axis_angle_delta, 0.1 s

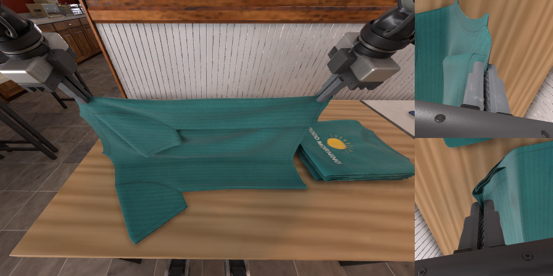R 458 -298 1073, 32 1 -95, -95 -2 -32, 3. L 449 315 1073, 32 1 -95, 95 2 32, 4. Base. Head 0 45. Camera 121 0 1254, 71 0 -71, 0 -100 0

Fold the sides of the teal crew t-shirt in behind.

right position: 1.6 -0.1 -1.8; rotation: 0.00 -0.49 -0.87 0.6; gripper: 0.0
left position: 1.7 0.0 -1.7; rotation: 0.00 -0.71 -0.71 0.7; gripper: 0.0
base: 0.0 0.0 0.0
